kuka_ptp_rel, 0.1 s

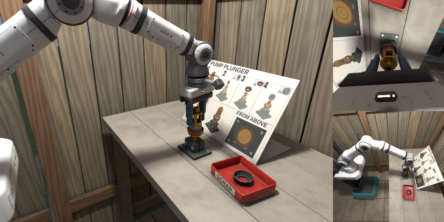R joints 4 49 69 0 62 -109, 728 -51 126, 0 0 -100, -97 -25 0, 52. Torso joints 502. Camera 304 -634 463, 43 81 -39, 88 -47 -1

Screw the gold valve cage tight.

PTP_REL {A1 -0.01, A2 0.01, A3 -0.03, A4 0.00, A5 0.04, A6 -0.14}
GRIP(30.5)
